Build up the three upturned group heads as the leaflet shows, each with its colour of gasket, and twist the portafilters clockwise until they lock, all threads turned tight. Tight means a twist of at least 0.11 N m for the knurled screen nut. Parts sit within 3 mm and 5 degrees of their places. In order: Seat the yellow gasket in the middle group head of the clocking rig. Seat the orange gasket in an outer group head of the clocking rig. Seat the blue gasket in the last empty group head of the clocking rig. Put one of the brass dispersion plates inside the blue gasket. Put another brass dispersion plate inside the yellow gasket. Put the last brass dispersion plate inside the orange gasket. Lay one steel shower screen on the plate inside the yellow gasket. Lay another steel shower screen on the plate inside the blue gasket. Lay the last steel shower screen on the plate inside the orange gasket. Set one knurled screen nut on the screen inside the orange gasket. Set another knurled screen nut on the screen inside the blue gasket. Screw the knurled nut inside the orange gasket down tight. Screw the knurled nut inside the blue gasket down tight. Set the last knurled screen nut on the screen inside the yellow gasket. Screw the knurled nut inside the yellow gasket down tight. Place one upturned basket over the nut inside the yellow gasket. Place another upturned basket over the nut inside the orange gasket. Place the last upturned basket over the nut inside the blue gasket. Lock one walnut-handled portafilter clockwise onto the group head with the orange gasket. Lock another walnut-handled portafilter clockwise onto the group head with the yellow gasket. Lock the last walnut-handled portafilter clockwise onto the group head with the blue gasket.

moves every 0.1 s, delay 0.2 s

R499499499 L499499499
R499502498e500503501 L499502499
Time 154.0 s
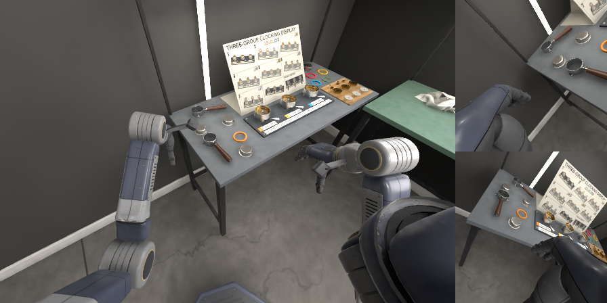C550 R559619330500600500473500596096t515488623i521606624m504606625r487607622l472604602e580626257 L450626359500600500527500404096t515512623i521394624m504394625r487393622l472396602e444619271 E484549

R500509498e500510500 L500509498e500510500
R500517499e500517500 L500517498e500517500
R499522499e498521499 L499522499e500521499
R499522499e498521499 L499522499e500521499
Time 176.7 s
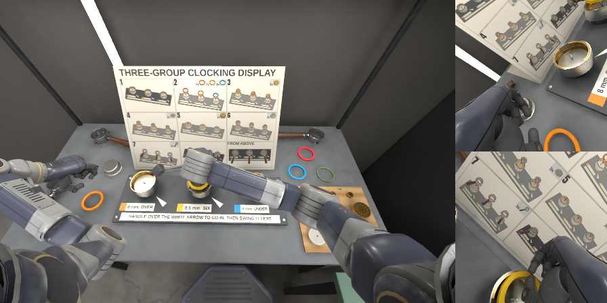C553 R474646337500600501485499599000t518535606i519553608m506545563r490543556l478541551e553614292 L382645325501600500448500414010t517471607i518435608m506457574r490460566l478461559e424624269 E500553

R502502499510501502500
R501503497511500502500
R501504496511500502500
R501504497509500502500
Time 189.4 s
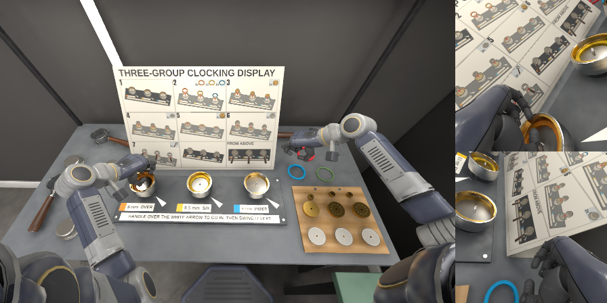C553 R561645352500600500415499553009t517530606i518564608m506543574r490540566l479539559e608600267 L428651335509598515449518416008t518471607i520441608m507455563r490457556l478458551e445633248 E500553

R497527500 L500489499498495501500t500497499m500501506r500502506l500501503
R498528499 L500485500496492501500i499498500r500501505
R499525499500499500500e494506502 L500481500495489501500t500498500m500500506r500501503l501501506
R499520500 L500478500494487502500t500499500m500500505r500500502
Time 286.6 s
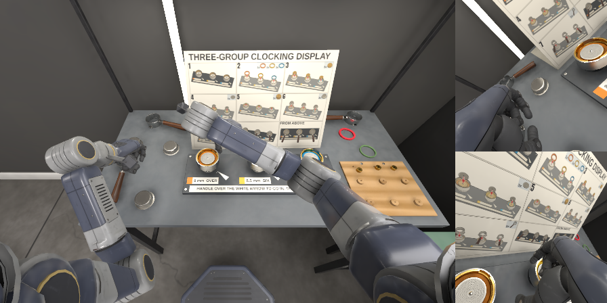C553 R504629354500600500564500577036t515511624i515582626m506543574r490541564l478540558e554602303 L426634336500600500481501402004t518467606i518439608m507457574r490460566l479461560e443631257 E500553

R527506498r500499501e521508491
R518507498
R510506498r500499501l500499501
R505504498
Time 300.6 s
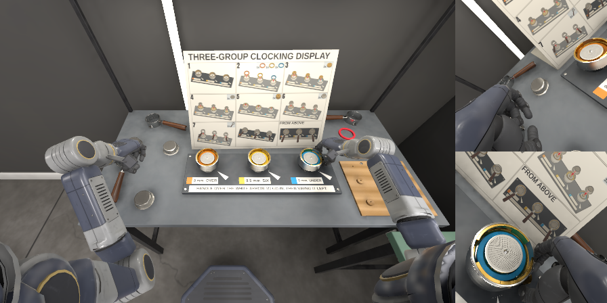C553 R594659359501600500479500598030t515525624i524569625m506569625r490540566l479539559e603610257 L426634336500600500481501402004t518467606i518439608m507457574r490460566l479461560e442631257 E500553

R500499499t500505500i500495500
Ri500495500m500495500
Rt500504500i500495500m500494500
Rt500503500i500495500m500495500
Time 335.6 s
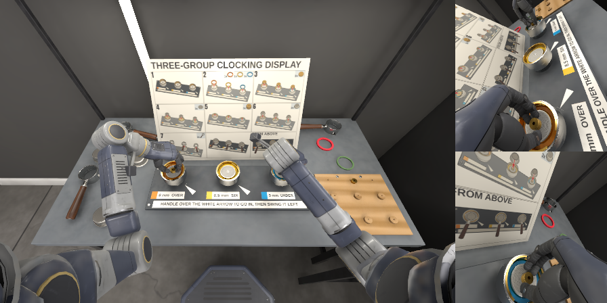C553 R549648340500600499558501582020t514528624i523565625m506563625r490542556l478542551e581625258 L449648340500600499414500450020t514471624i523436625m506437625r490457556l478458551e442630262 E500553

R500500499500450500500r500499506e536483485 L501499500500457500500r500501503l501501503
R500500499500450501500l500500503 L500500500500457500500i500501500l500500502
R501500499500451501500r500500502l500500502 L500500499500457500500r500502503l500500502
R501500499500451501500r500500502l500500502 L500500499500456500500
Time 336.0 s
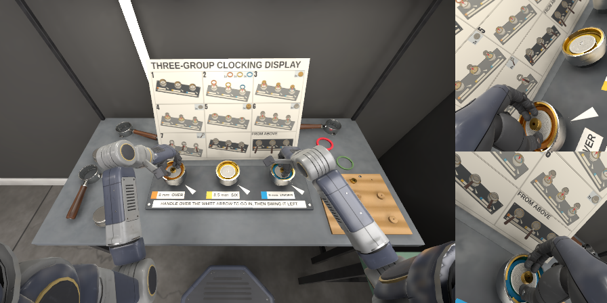C553 R549648340501600499486501599026t515526624i523567625m506567625r490540564l479539557e595618252 L449648340501600499464499407026t515473625i523432626m506432626r490459561l479461556e446633249 E500553

R501500499500451500500 L500500499500456500500r500501503
R500499500500451500500 L500499499500457501500r500500502l500500502
R499498500500450501500t500504500i501498500m500497500 L500499500500456501500t500495500i500504500m501505500r500499502l501500502
R499499500499450501500t500505500i501497500m500496500 L499500500500453500500t500494500i500505500m501506500
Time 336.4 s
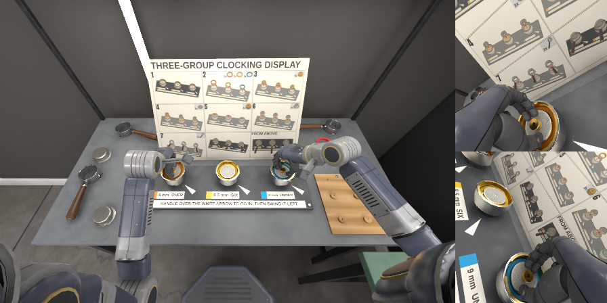C553 R549648340502600500422502563026t515526624i523567625m506567625r490540566l478539559e607605260 L449648340501600499529499404026t515473625i523433625m506432626r490461564l478461558e446633247 E500553

R499499500499452501500t500505500m500496500 L499500499500453500500t500494500i500505500m500506500
R499498500500463501500t500505500i500497500m500496500 L499500499500463500500t500494500i500505500m500506500
R499498499501476500500t500504500i500497500m500496500e494488523 L499499499500476500500t500500499i500505500m500506500
R499499498500487500500t500502500i500497500m500496500 L499499498499486500500t501500499i500505500m500506499
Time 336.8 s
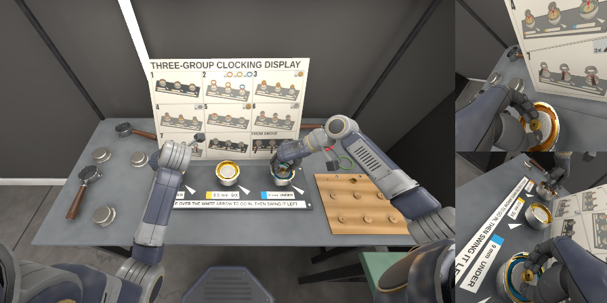C553 R549648340501600500400501496018t515531624i524564625m506563625r490540566l478539559e605598276 L449648340500600501582500443016t514469625i524438626m506438626r490460566l479461560e449631258 E500553

R499499498500494500500t500499500i500497501m500501500 L499500499499493500500t501495499i500501500m500502499
R499499499500499500500i500496501m500501500 L499500499499499500500t502488497i499503498m499504497r500500499l500500499
R500499499500505500500i500496500 L499500498499505500500t502481495i499505497m499507496r500500497l500500497
R500499499500517500500t500502499 L499500499500517500500t503478493i499508497m499509496
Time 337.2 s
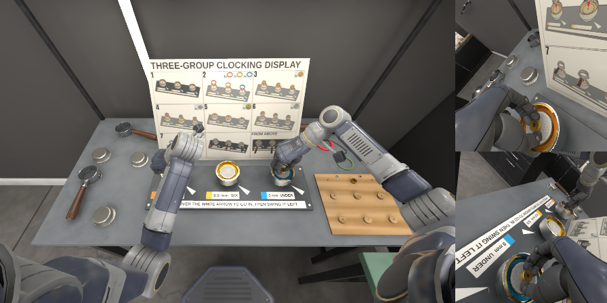C553 R549648340500600500402500478016t515531625i524561626m506561625r490540566l478539559e604596279 L449648340500600501591500459014t514470625i524441626m507441626r490460566l479461560e451630261 E500553

R500500499500529499500t501507498i499496498m500497499r500500499 L499500499500529499500i499509497r500500497
R500500499500540499500t501510497i498495498m500496498r500500497l501500497e509514466 L499500499500538499500t502480494r500500497l501500498
R499500499500547500500t501508498 L498500499500543500500t501482494l501499498
R499499499501549500500t501509498i499495498m500496498r500500497 L499500500501545500500t499482494r500500497l501499498
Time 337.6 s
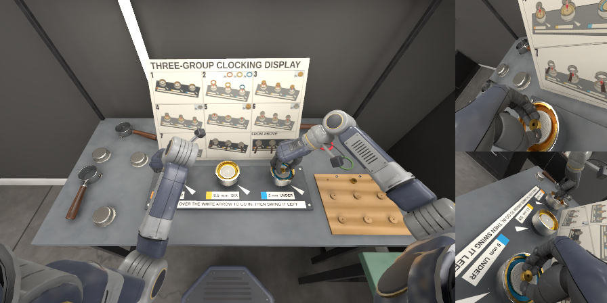C553 R549648340501600500401501510013t515533624i525559625m506561625r490540566l478539559e607600269 L449648340501600500574499432010t516466624i525440625m506442625r490460563l479460557e448632253 E500553

R499499500500550500500t501510497i499494498m500495498r500500497l501500498 L499500500501545500500i497510497r500500497l500500498
R499499500500550500500t502512497i499493498l501500498 L499500500501545500500
R499499500500550500500t502513496i498493498m499494498r500500497l500500498 L499500500500545500500r500499497l500500498
R499499500500550500500t502515495i498492497m499493497r500500497l500500498 L499500499500545500500
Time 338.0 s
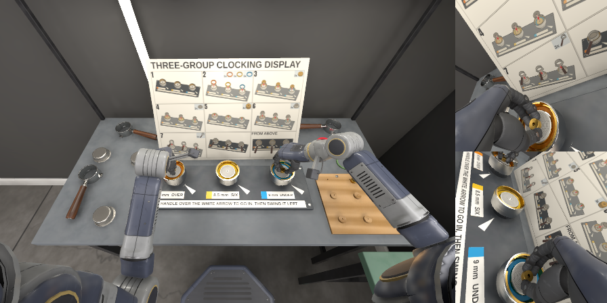C553 R549648340501600499435501576011t514533624i524559625m507560625r490540562l479540556e604609255 L449648340500600499515499401010t516466625i524440625m506442625r490460559l479460554e446633247 E500553

R499499501500550499500t503516495l500500498 L499500499500545499500
R500499501500550499500r500501497l500501498 L499500499500545499500t498483494r499499499l500499499
R500499500500550499500m500495498l500501498e465516520 L499500499500545500500
R500499500500550499500 L500500499500545500500
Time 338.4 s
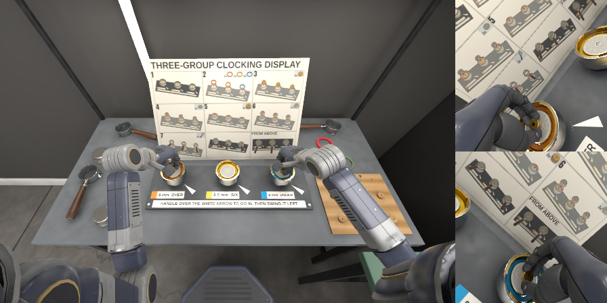C553 R549647340499600499504501600011t514533624i524558625m506559624r490540559l479540553e589622254 L449648341500600499449499414010t516466625i524440626m505442625r490459557l479460552e444632256 E500553

R501499500500550499500e475500539 L500500499500545500500t498483494r500499499l500499499
R501499500500550499500t503518494i499494498r500501499l500501499 L500499499500545500500
R500499500499547499500 L500499499500542500500
R500499499499529499500 L499499499500526500500
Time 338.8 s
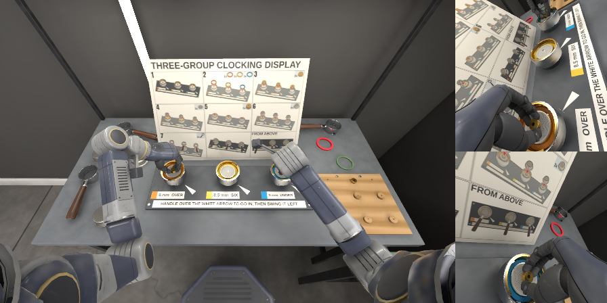C553 R549648340499600500572501570011t514533624i524558625m506559624r490541557l478541552e577624267 L449648340500600499406500466010t515466625i524440626m505442625r490458556l478458551e439627271 E500553

R500498499499510499500t505517494r499502499
R501498499
hold
Rt503513496i499495498m500495498 Lt498489497i499507498m500506498r500499500
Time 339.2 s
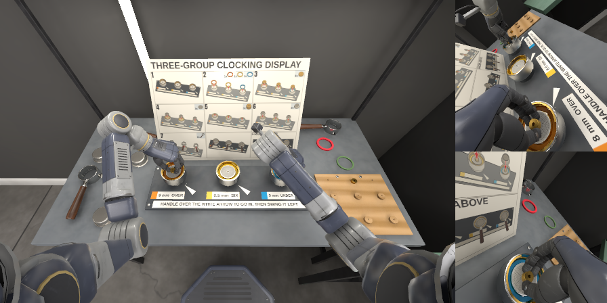C553 R549648340499600500592501540010t513534624i524558625m506560625r490542556l478542551e573623273 L449648340500600499400500498010t515466624i524440626m505441626r490458556l478458551e437625275 E500553

R501499500500499500500t501504499i499498499m500498499 L500500499500499500500t499497499i500502499m500502499
R501499500500497500500t500499500i500501500m500501500r500499500 L500500499500497500500t500501500i500499500m500499500r500501500
R500499499499492500500t500498500i500502500m500503500e507499498 L500500499500491500500t500502500i499498500m500498500r500501500
R500499499499484499500t500498500i500504500m500504500 L500500499500484500500t501503500i499497500m500497500
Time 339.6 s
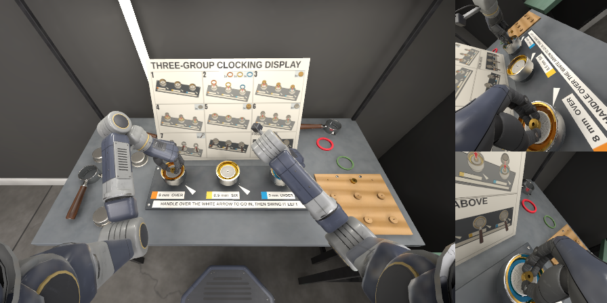C553 R549648340499600500591501541012t513532624i524558625m506560625r490543556l478542551e573623273 L449648340500600499400500496011t514467625i524440626m505441626r490457556l478458551e437625275 E500553

R500500499499470500500t500497500i500505500m500505500 L500499499500473501500t501504500i500496500m500496500
R500500498499457500500t501495499i500507500m500504500r500499504l500499504e520505466 L500499499500462501500t501506499i500494499m500493499r500500503l501502502
R501500497500452500500t502495500l500499503 L501499498501457500500t500505500r500501503l500501503
R501500498500451500500t502498500m500502500r500499507l501498506e525497466 L501499498501457500500t500503500i500498500m501497500r500501507l501502506
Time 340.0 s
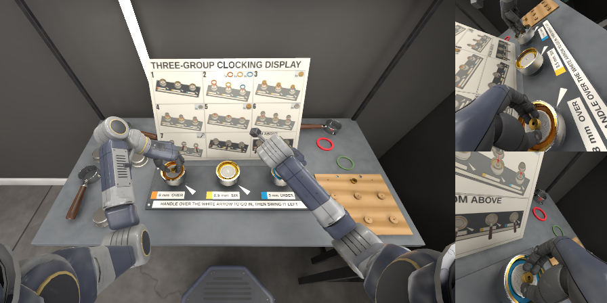C553 R549648340499600499572501570020t513529624i524563625m506565625r490542556l478542551e580624263 L449648340500600499407499464019t515470625i524436626m505437626r490458556l478458551e441629266 E500553

R499500499500450500500i500501501l501499503 L500500499500457500500m501500500l500501503
R500500499500450500500r500499504l500500503e536482484 L500500500500457500500l501502503
R500500499500450501500r500500502l500500502 L500500500500457500500r500500502l500501503
R500500499499451501500i499500500r500500502l501499502 L501499499500456500500r500500502
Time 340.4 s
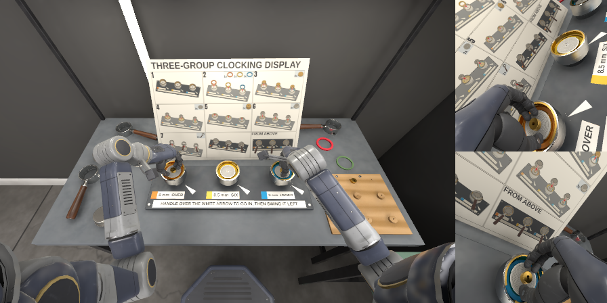C553 R549648340501600499505501600026t515526624i524567625m506567625r490541563l479540557e592620253 L449648340500600499449499414027t515474624i524432626m506432625r490460563l478460556e445632252 E500553

R501500499500451501500r500500502l501499502 L501499499501456500500r500500502
R501499499500451501500 L500500499501457500500r500500502
R500498500500451501500 L499500499500457500500
R499498500499450501500t500504500i500495500m501497500 L499500500499456500500t500495500i500505500m500504500
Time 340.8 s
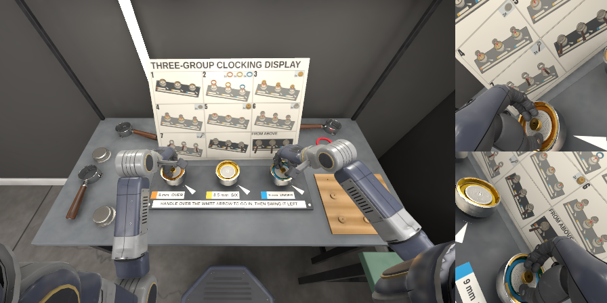C553 R549648340502600500435501576026t515526624i523567626m506567625r490540566l479539559e606606257 L449648340501600500512500401027t515474624i524433626m506433625r490460565l478461559e446633246 E500553

R499499500499450501500m501496500 L499500500499453500500i500506500m500505500
R499499500500452501500t500504501i500494500 L499500500500453500500t500495500i500506500m500505500
R498498500500463501500t500504500i500494499m500496500 L500499499500463501500t500495500i500506500m500505500
R499498499500476500500t500504500i500499500m500496501 L500499498499476501500t501500500i500506500m500505500
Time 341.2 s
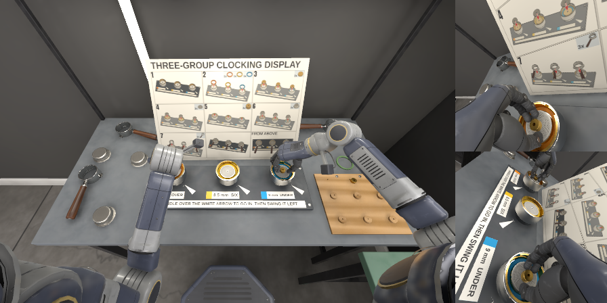C553 R549648340501600500401501511019t515529624i523563626m507564625r490540566l479539559e606598273 L449648340501600500573499431018t515470625i524437626m506436625r490460566l478461559e449632256 E500553

R500499498500487500500t500506500m500496501e497492513 L499499498499486500500i500506500m500505500
R500499498500494500500t500501500m500495500 L499500499500493499500i500502500m500503500
R499499499500499500500t500501499i500498499m500499499 L499500499500499500500t501490497i499504498m500502498r500500499
R499500499500505500500t500507497i500494498m499496498r500500499 L500500498499505500500t501483495i498506497m500505497r500500497l501499498
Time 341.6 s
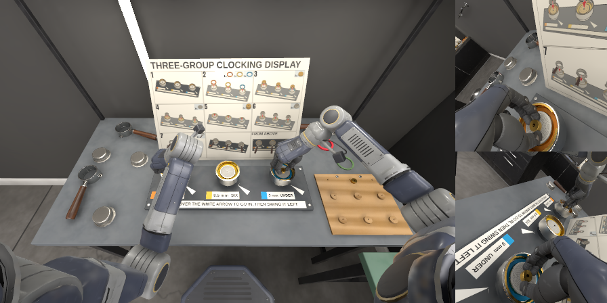C553 R549647340500600500402500479014t515532625i524562626m507561626r490540566l479539559e605595279 L449648340500600501591500459015t515471625i524442626m506441626r490460566l478461559e451630261 E500553

R500500499500517500500t501515495i499492498m499494497r500500497l500500498 L500500498499517500500t501479493i498509496m499507496
R500499498500530499500t502519494i498491498m499492497l501500497 L499500499500529500500t501481495r500500497l501499497
R500499498501540499500i498491497r500500497e509513465 L499499498500538499500r500500497
R499499498501546500500r500500497l501501497 L499499498500543499500r500500497l500500498
